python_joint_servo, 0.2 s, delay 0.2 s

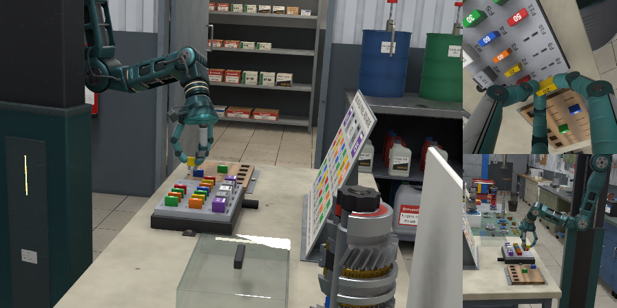R joints 92 4 105 -28 -80 -136, 15 -365 110, 1 0 -100, 75 66 1, 17, tips 0 -10 152, 25 15 151, -10 6 153. Torso joints 812. Base. Camera -1278 -896 480, 92 31 -25, 33 -94 5
arm.servo_j([1.614, 0.073, 1.835, -0.484, -1.404, -2.379])
arm.gripper.move(0.017)
arm.move_thumb(0.000, -0.010, 0.152)
arm.move_index(0.025, 0.015, 0.151)
arm.move_middle(-0.010, 0.006, 0.153)
torso.move(0.812)
base.move(0.000, 0.000, 0.000)

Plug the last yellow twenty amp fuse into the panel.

arm.servo_j([1.792, 0.091, 1.755, -0.407, -1.272, -2.509])
arm.gripper.move(0.003)
arm.move_thumb(-0.001, 0.012, 0.138)
arm.move_index(-0.001, 0.001, 0.137)
arm.move_middle(0.018, -0.013, 0.129)
